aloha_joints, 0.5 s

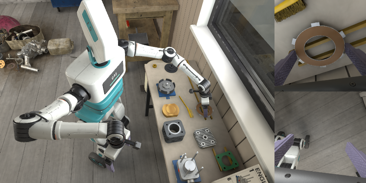R joints -15 128 26 110 -53 83 -148, 382 -335 305, 0 0 -100, 0 -100 0, 128. L joints 81 30 -98 47 81 -62 -138, 679 334 28, 28 9 -96, -34 94 -1, 118. Torso joints 387. Base. Camera 593 -576 1188, -29 55 -79, 88 47 1
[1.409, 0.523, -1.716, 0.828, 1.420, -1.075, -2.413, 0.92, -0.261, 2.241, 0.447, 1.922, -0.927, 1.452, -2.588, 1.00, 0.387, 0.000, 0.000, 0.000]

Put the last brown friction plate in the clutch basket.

[1.543, 0.752, -1.739, 1.304, 1.329, -1.249, -2.012, 0.84, -0.263, 2.239, 0.448, 1.925, -0.930, 1.452, -2.585, 1.00, 0.388, 0.000, 0.000, -0.001]
